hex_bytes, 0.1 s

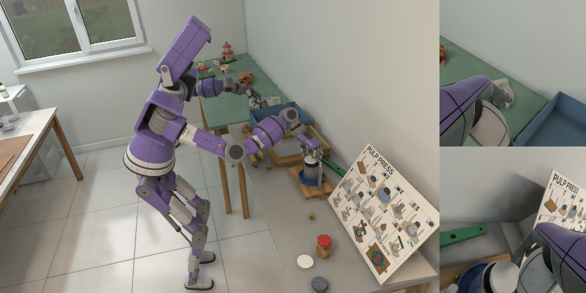R 306 858 1178, 0 100 -1, 79 -1 -62, 36, tips 15 10 124, 16 78 126, 6 44 70, -10 41 63. L 127 856 1836, 59 77 -24, -38 0 -93, 96, tips 15 12 123, 21 -106 124, 4 -106 125, -13 -107 122. Base. Camera 998, -7 54 84, 99 12 0

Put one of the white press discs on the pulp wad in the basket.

800800800800800800C7F800800800800800800800800800800800800800800800800800800000800800800800800800800800800800800800800800800
